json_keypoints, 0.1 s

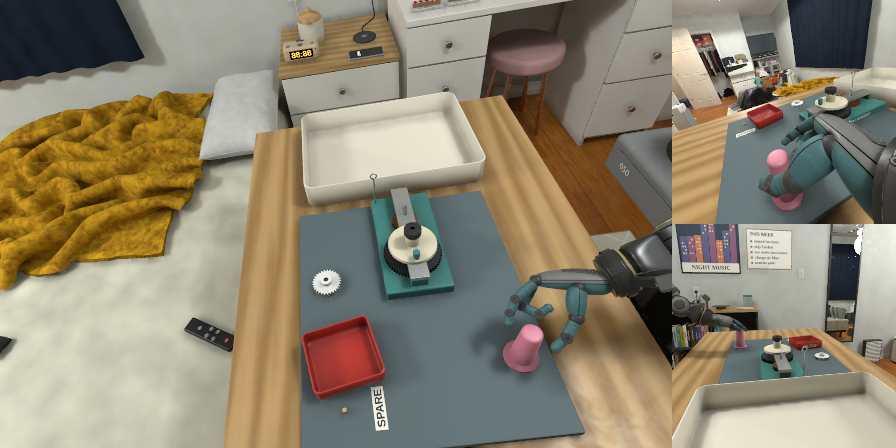R 456 247 91, 57 60 -56, 73 -69 0, 33, tips 13 8 104, 13 71 105, 5 37 62. Base. Camera 669 484 634, 6 -66 -75, -99 7 -14
{"arm": {"points": [388.3, 174.7, 158.0, 436.9, 265.3, 90.5, 475.8, 228.6, 90.6], "thumb": [12.7, 7.5, 104.1], "index": [12.7, 70.6, 105.2], "middle": [5.2, 36.7, 62.1]}, "base": [0.0, 0.0, 0.000]}

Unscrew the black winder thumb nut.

{"arm": {"points": [388.8, 175.3, 198.3, 437.5, 265.9, 130.9, 476.3, 229.3, 131.0], "thumb": [12.7, 7.7, 104.1], "index": [12.3, 70.7, 105.2], "middle": [5.2, 36.1, 62.5]}, "base": [0.1, 0.2, 0.000]}
